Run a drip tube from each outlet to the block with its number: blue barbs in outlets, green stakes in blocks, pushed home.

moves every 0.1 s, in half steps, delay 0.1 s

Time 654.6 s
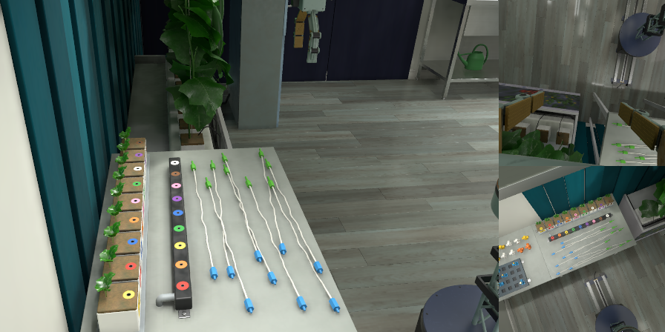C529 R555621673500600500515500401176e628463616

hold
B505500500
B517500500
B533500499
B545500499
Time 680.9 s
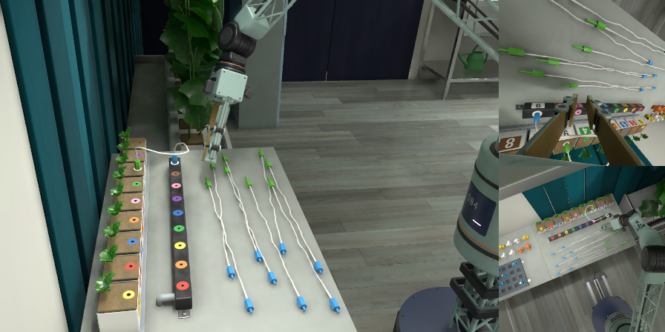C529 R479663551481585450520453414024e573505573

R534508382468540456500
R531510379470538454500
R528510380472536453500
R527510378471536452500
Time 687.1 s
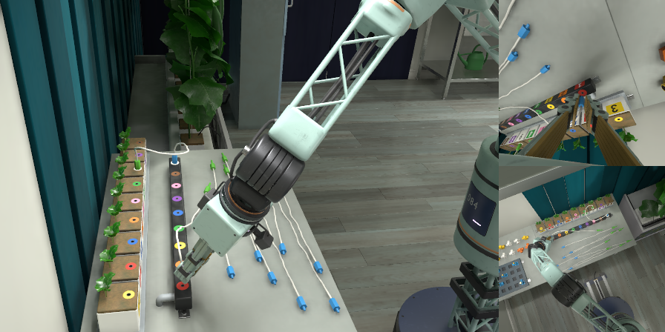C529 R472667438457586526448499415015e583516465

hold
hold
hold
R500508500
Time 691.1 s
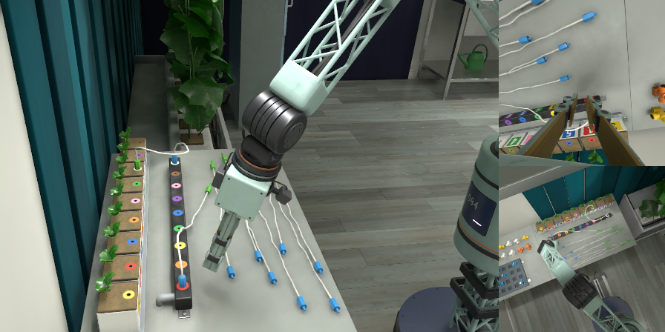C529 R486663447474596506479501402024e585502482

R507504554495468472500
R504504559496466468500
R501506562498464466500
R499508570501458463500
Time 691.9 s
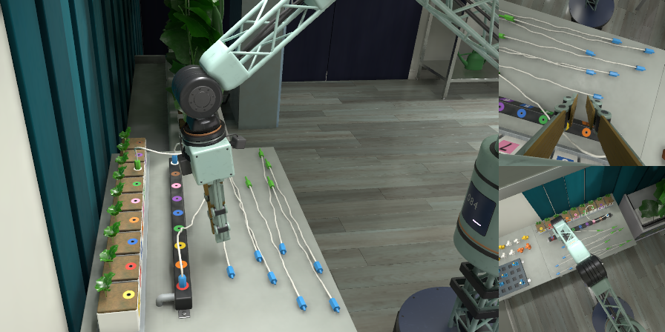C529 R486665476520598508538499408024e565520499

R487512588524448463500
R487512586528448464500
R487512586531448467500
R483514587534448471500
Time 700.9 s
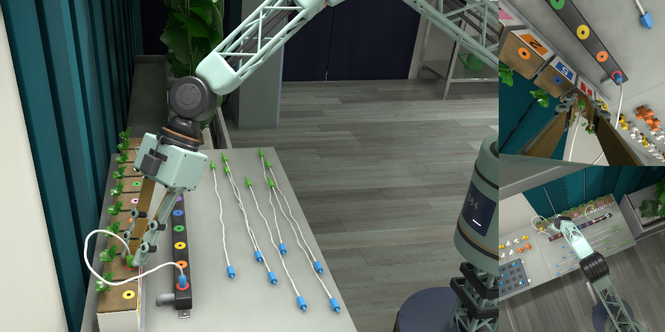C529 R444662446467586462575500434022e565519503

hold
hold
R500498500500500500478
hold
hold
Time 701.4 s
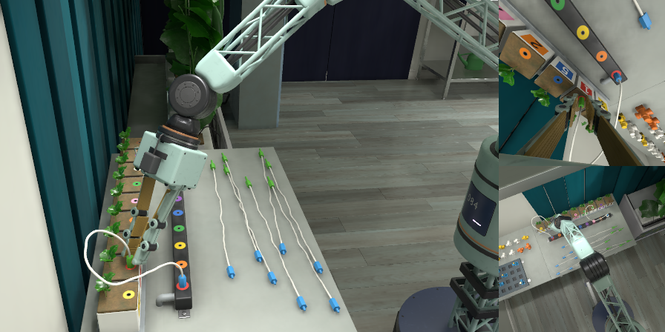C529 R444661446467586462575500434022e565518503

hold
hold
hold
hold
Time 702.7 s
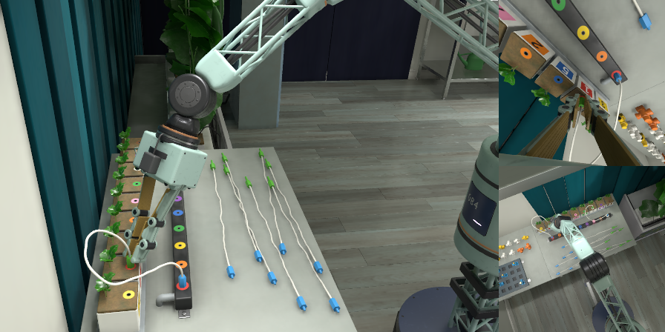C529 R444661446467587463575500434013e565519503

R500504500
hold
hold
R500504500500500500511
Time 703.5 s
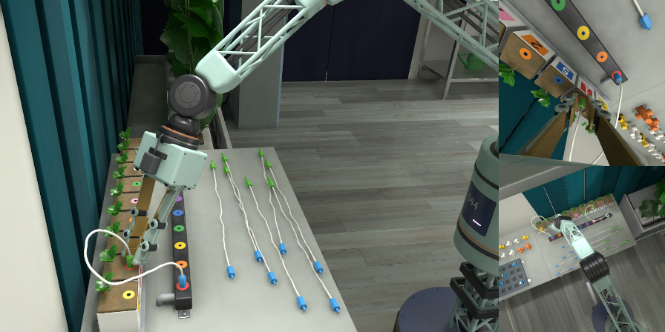C529 R444662446467587463575500434024e564519503

hold
R505492505
R518478516
R544466536501496498500
R574460558505490495500
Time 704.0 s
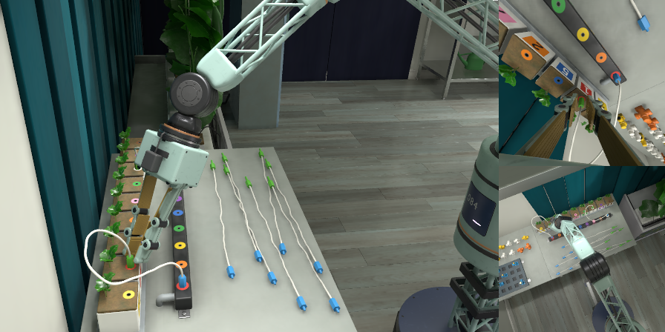C529 R447659448466586463575500434024e568513506

R595466575508484492500
R602478586512482489500
R597496597517478485500
R586506606520474483500
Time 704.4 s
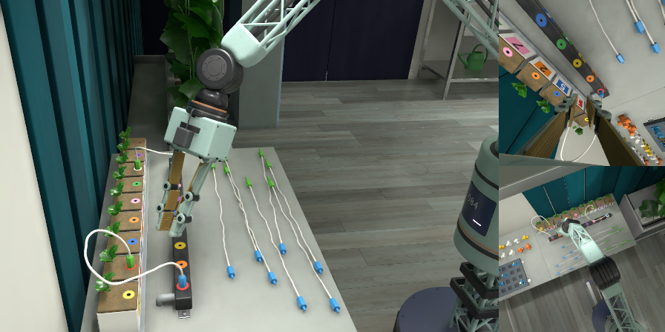C529 R466653464473590465581501442024e577499514

R572514616528470481500
R558518624536466479500
R543522629546464476500
R528526635554464476500
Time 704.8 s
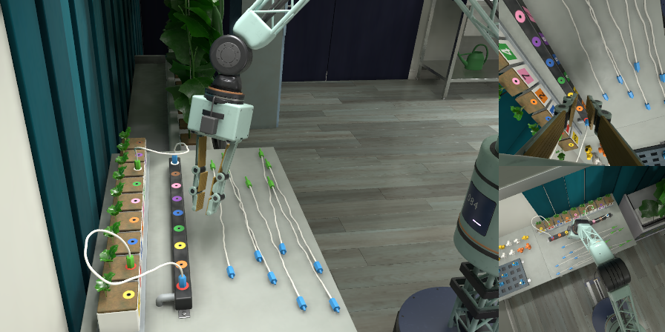C529 R480655488489597478592502461024e577496521

R516528636559464481500
R506526632562468484500
R502528630565472490500
R496528625568474493500
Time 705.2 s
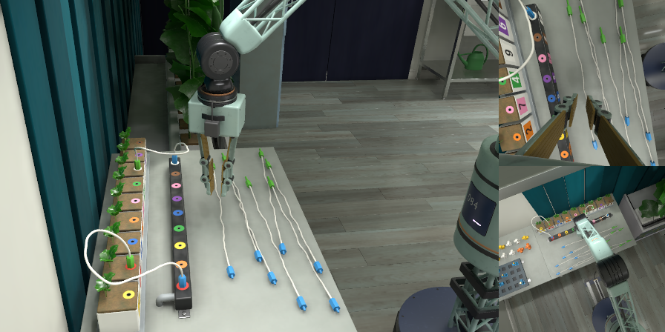C529 R484661516502599514599500486024e572503518

R493526619569474497500
R489526614572476498500
R488528610573480502500
R487530604574482506500
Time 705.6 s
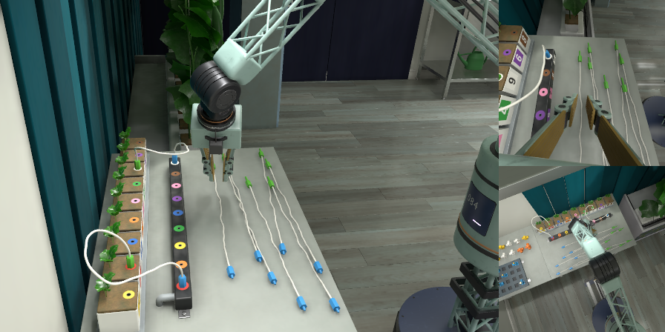C529 R483666541499583555600499503024e565515511

R487534594566482508500
R487544580556486509500
R490538558541490506500
R494526533524494504500
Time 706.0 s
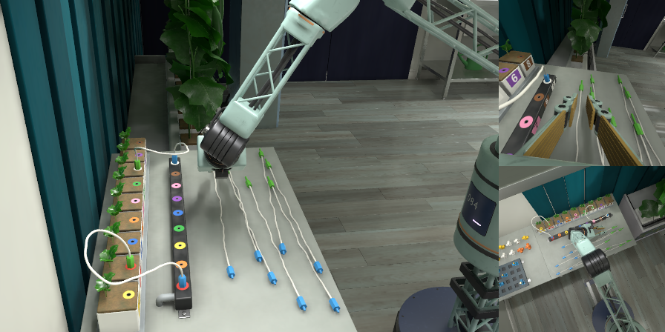C529 R481674559490556582599500512024e556532506

R497510513
R499506502
hold
hold
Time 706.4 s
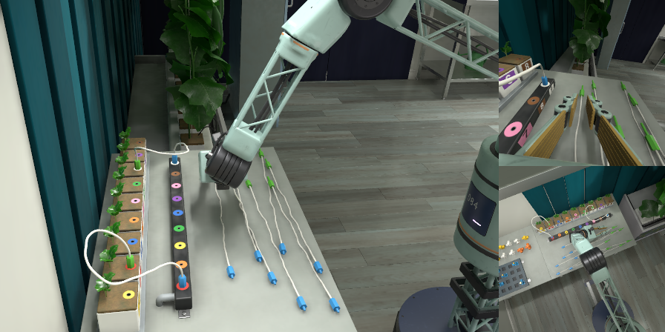C529 R480676562487550586599500514024e555536505

hold
R496502532
R491504562
R488514577
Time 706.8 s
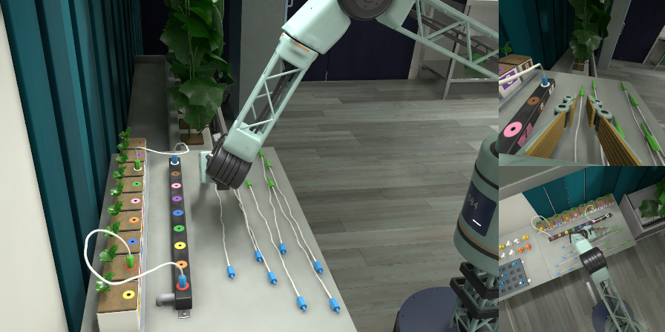C529 R480676563487550586599500515024e554536506

R489522565
R494528541
R497528521
R499518504
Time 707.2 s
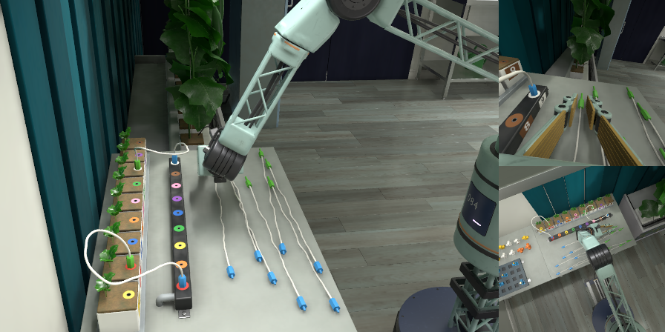C529 R478681577488550586599500514024e551540516

hold
hold
R500500500500500500476
hold
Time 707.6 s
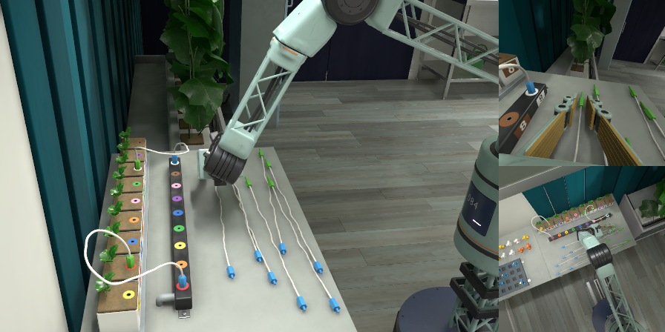C529 R478683578487550586599500514024e550540516

hold
hold
hold
hold
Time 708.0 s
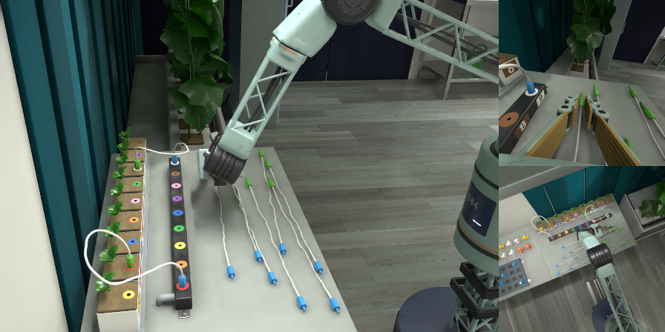C529 R478683578488550586599500514015e550540516

hold
hold
R498488499496502499500
R497474495489506499500
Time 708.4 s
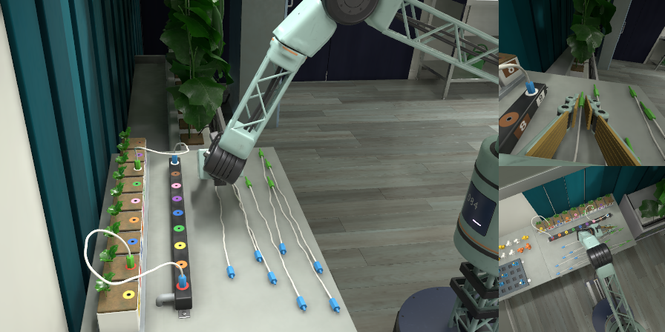C529 R478682578488550586599500514015e551540516

R493464489475514498500
R485462483460522498500
R477460475450528496500
R471462466442528498500
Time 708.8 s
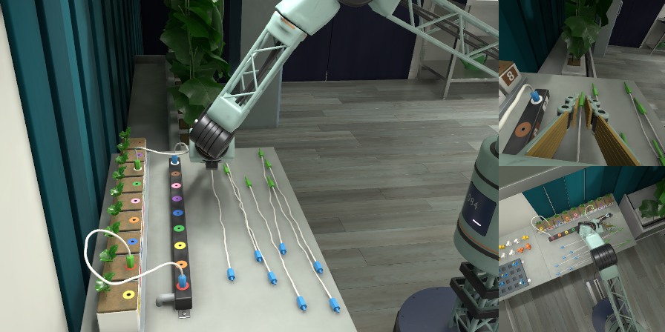C529 R476675575497565576600501503015e554532520

R468464463439530503500
R466466461438532507500
R465464457439532511500
R462462454440530515500
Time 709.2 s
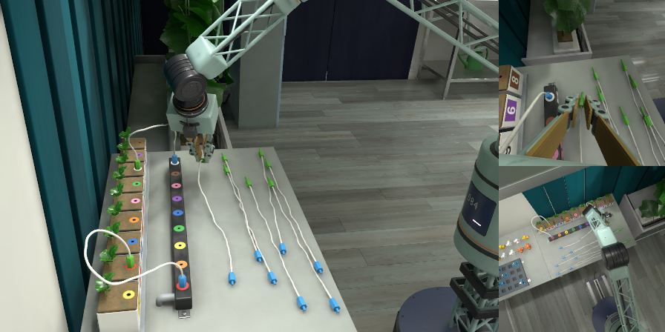C529 R469667565509592539597500478015e558522536

R456454449441530519500
R451448444439532521500
R440440435440532523500
R432432426443530527500
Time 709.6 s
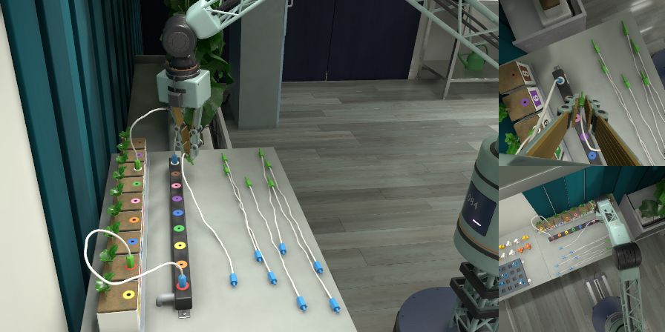C529 R459656554500600501590500456015e562515548

R425432416447528528500
R420438411450528529500
R415464410454526530500
R416494420460524531500
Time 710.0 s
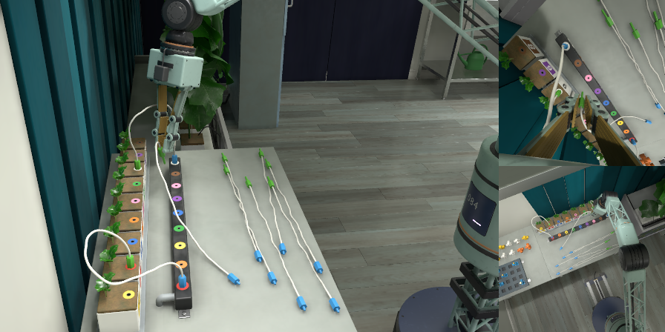C529 R442644536479594471580499440015e565511551

R435516446471516524500
R461522475483508515500
R482516492
R491512498497502503500
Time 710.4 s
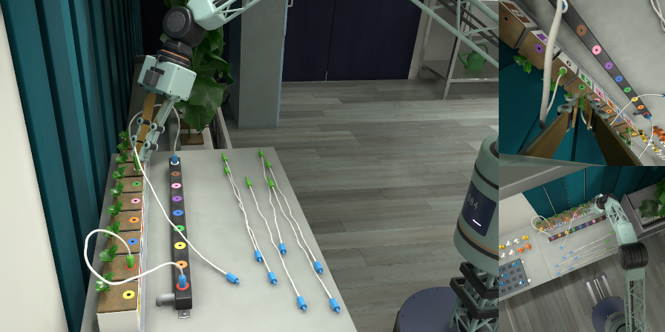C529 R433648528467586462575499434015e562515552

hold
hold
R500502500
hold
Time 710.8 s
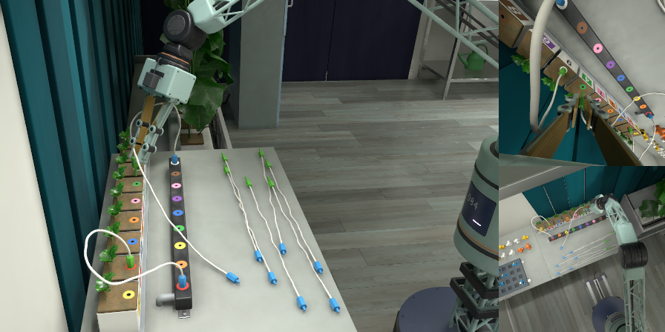C529 R432648528467586461575499434015e562516552

hold
R500520500
R500538500
R500540498
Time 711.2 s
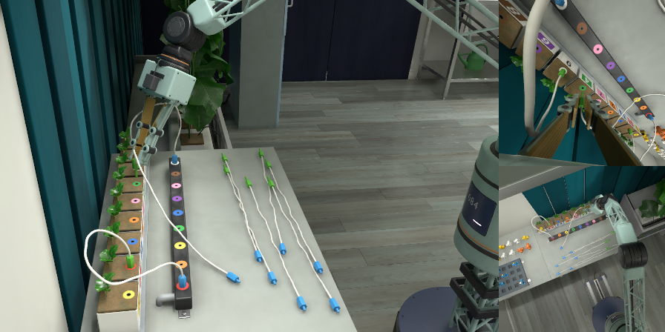C529 R432652528467586462575499434015e561518552

R500524500
R500522500
R500534500
R500540500502500500500
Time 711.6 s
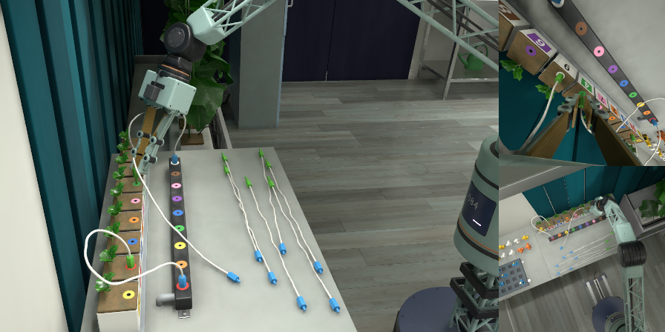C529 R432658528467586461575499434015e559521552

R500536500
R500532500504500499500
R500526500505500497500
R500522500
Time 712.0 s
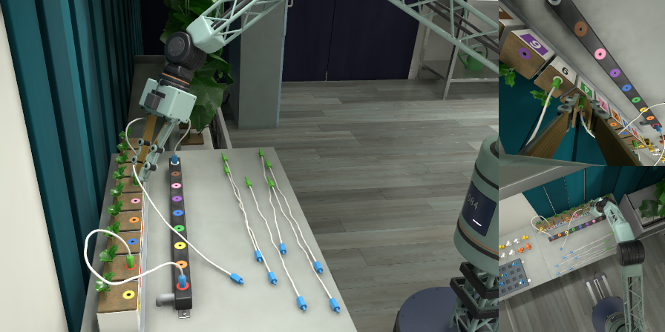C529 R432662528467586462575500434015e557523552

hold
R500514500500500500500
R500506500499500502500
R500504500
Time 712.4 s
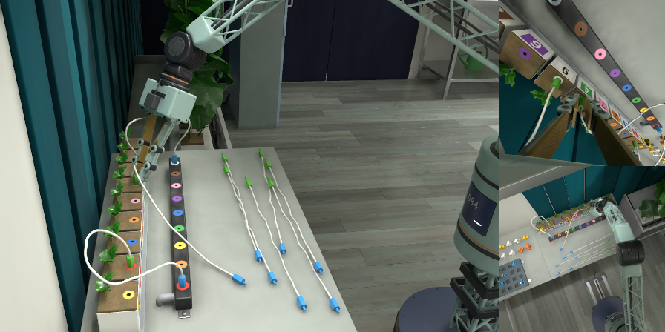C529 R432662528466586461575500434015e558522553

R500502500
hold
hold
hold
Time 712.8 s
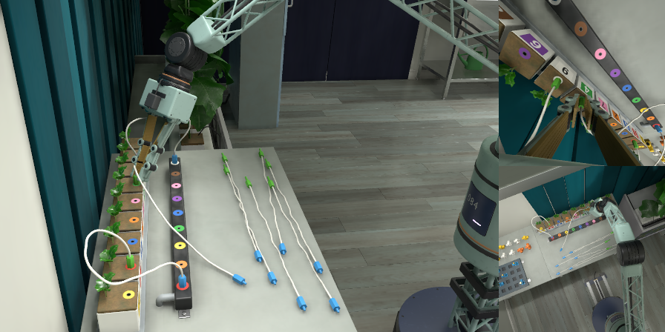C529 R432662528466586462575500434015e558522552

R500502500502500500510
R500502500502500500509
hold
hold
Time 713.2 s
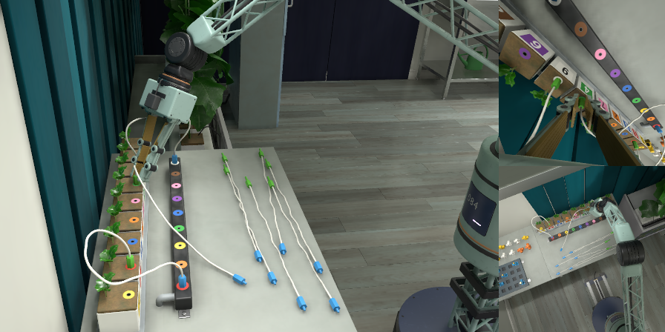C529 R432662528466586462575500434024e558522552

hold
hold
hold
R500500500
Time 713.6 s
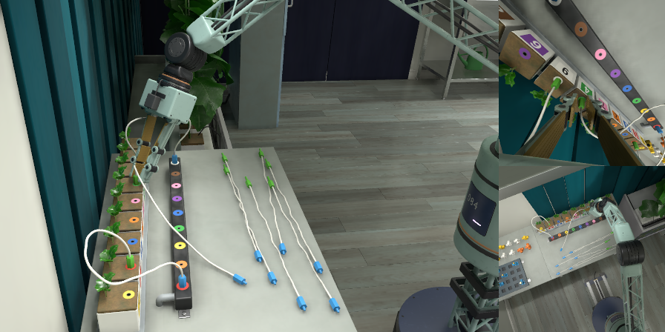C529 R432662528466586462575501434024e558522552

hold
hold
hold
R506484507498502500500
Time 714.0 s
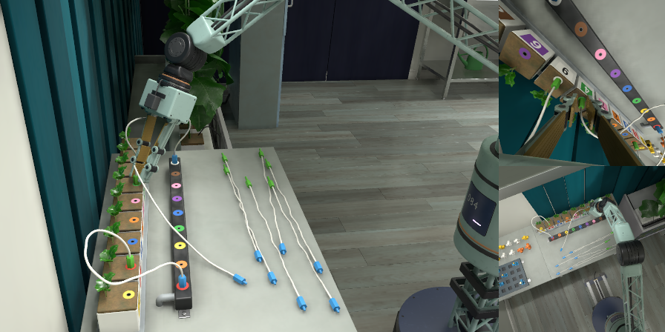C529 R432662528466586462575501434024e558522552

R517464516498504499500
R538432528494510493500
R556414533490516486500
R580408531484522479500
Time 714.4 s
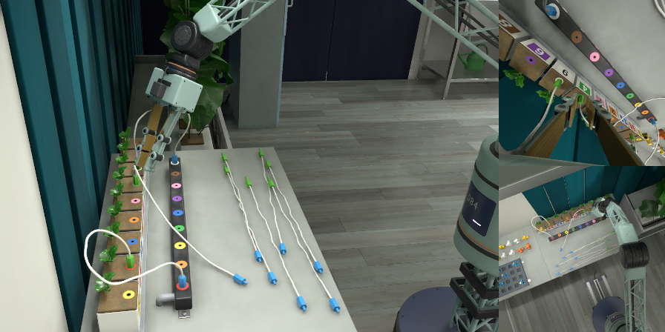C529 R439650533466586461570495428024e565511555

R600416520483524473500
R615442498481524466500
R622466476481524457500
R613494457479524450500
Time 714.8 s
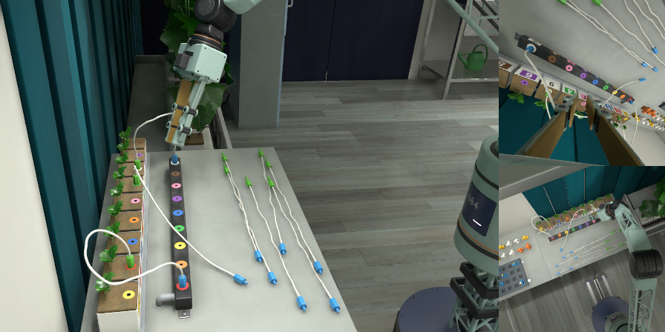C529 R462637534476586456551473419024e578496557

R599510442478526444500
R579524435479526439500
R566532428481526439500
R555536422484526438500
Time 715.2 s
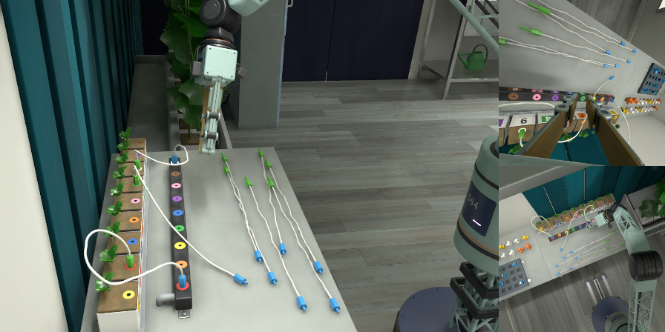C529 R480640520498584446518447417024e575498555

R547538416486524437500
R537544410490522436500
R530548408496522435500
R524550405500520436500
